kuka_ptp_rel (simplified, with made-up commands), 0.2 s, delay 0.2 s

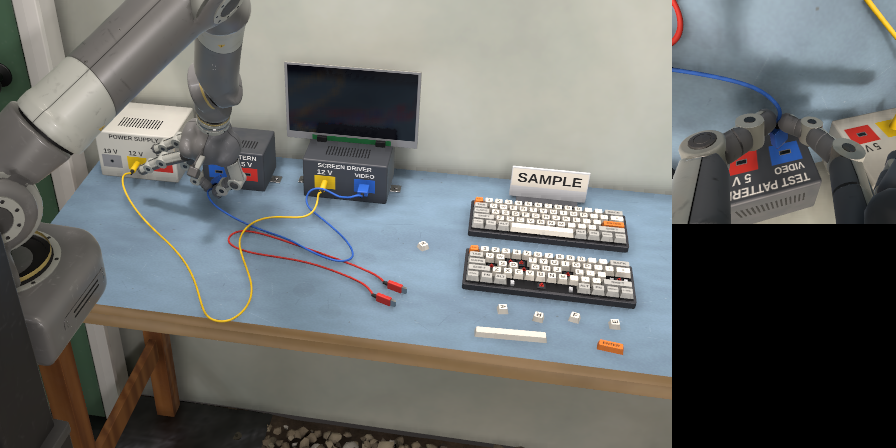R joints 48 52 42 110 -49 25 -75, 621 -60 871, 25 22 -94, 4 97 24, 0, tips 0 -20 175, 30 126 155, 0 4 173, -30 126 156. Torso joints 815. Camera -733 -652 1822, 79 20 -58, 24 -97 0

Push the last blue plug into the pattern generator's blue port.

PTP_REL {A1 7.10, A2 5.90, A3 6.41, A4 -2.53, A5 2.61, A6 5.04, A7 -8.66}
GRIP(0.0)
